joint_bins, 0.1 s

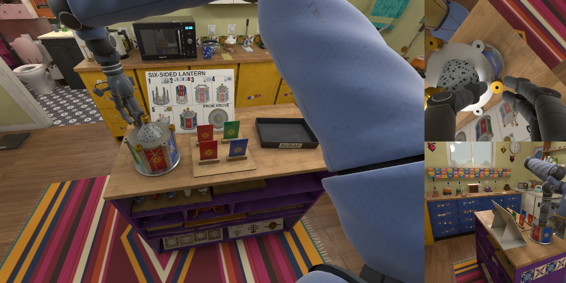R joints 118 -1 -107 84 -81 34 132, 717 183 173, -9 -8 -99, 76 64 -12, 27, tips 0 -26 177, 15 24 178, -15 24 178. Torso joints 574. Camera 139 -17 554, 72 -13 -68, -18 -98 0

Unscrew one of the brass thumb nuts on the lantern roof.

126 128 130 128 126 126 159 46 128 128 128 128 128 128 128 128 128 129
